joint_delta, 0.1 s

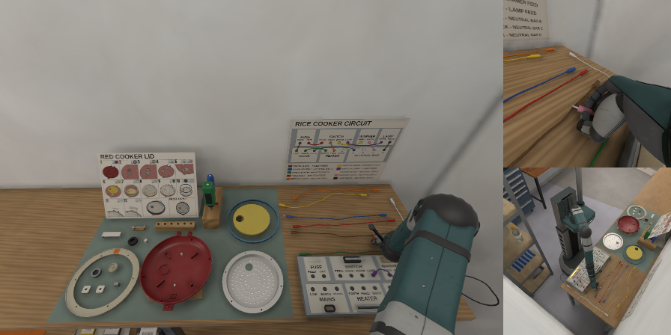R joints 31 68 95 -28 42, 612 -294 -2, 42 21 -88, 45 -89 0, 1, tips 18 34 106, 19 56 108, 6 44 69. Torso joints 724. Base. Camera 23 182 883, 74 8 -66, 10 -99 0

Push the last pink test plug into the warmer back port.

R501517517419585499t500501500i500498499m500500500 B500500500
